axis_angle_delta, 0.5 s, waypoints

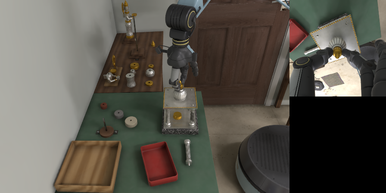R 659 376 222, 1 0 -100, -23 -97 0, 20, tips 0 -24 176, 30 99 175, 0 20 178, -30 100 175. Camera 512 1175 808, 28 -73 -62, -95 -30 -8

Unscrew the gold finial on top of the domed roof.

position: 0.0 -0.2 -0.2; rotation: -0.01 0.01 1.00 51.1; gripper: 0.6; thumb: 0.0 1.0 -0.3; index: 0.0 -0.4 0.1; middle: 0.0 -1.4 -0.5; ring: 0.0 -0.1 0.1
